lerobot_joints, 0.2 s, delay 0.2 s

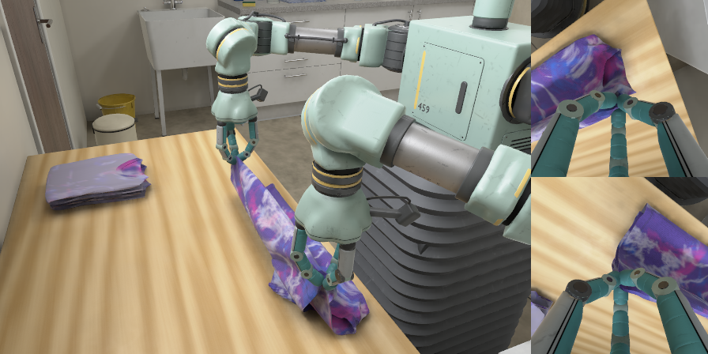R joints 93 34 -84 101 -126 119 117, 497 -153 107, 0 0 -100, 0 100 0, 0, tips 0 -4 147, 7 3 145, -9 7 146. L joints 89 47 -77 102 -133 127 100, 495 256 107, 0 0 -100, 0 100 0, 3, tips 0 5 146, 10 -7 146, -10 -7 146. Torso joints 263. Base. Camera 731 632 509, -31 -82 -49, -93 36 0
{"right_j1.pos": 93.5, "right_j2.pos": 34.1, "right_j3.pos": -84.4, "right_j4.pos": 101.3, "right_j5.pos": -126.4, "right_j6.pos": 119.3, "right_j7.pos": 117.0, "right_grip.pos": 0, "right_thumb_x.pos": 0.0, "right_thumb_y.pos": -4.5, "right_thumb_z.pos": 147.2, "right_index_x.pos": 7.2, "right_index_y.pos": 2.9, "right_index_z.pos": 145.2, "right_middle_x.pos": -9.2, "right_middle_y.pos": 7.3, "right_middle_z.pos": 146.4, "left_j1.pos": 88.7, "left_j2.pos": 46.9, "left_j3.pos": -77.4, "left_j4.pos": 102.3, "left_j5.pos": -133.2, "left_j6.pos": 126.7, "left_j7.pos": 100.5, "left_grip.pos": 2, "left_thumb_x.pos": 0.0, "left_thumb_y.pos": 4.8, "left_thumb_z.pos": 146.5, "left_index_x.pos": 9.6, "left_index_y.pos": -6.6, "left_index_z.pos": 146.3, "left_middle_x.pos": -9.5, "left_middle_y.pos": -7.1, "left_middle_z.pos": 146.4, "t1.pos": 263.2, "forward.pos": 0.0, "left.pos": 0.0, "turn_left.pos": 0.0}

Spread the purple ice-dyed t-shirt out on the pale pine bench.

{"right_j1.pos": 90.1, "right_j2.pos": 32.0, "right_j3.pos": -85.9, "right_j4.pos": 94.1, "right_j5.pos": -128.2, "right_j6.pos": 115.1, "right_j7.pos": 113.9, "right_grip.pos": 16, "right_thumb_x.pos": 0.0, "right_thumb_y.pos": 18.9, "right_thumb_z.pos": 131.9, "right_index_x.pos": -17.0, "right_index_y.pos": -10.0, "right_index_z.pos": 127.3, "right_middle_x.pos": 16.7, "right_middle_y.pos": -9.3, "right_middle_z.pos": 125.9, "left_j1.pos": 85.3, "left_j2.pos": 44.0, "left_j3.pos": -78.2, "left_j4.pos": 95.1, "left_j5.pos": -134.8, "left_j6.pos": 121.9, "left_j7.pos": 98.4, "left_grip.pos": 14, "left_thumb_x.pos": 0.0, "left_thumb_y.pos": -17.0, "left_thumb_z.pos": 132.0, "left_index_x.pos": -15.6, "left_index_y.pos": 8.8, "left_index_z.pos": 126.8, "left_middle_x.pos": 16.9, "left_middle_y.pos": 9.3, "left_middle_z.pos": 125.9, "t1.pos": 263.2, "forward.pos": 0.0, "left.pos": 0.0, "turn_left.pos": 0.0}
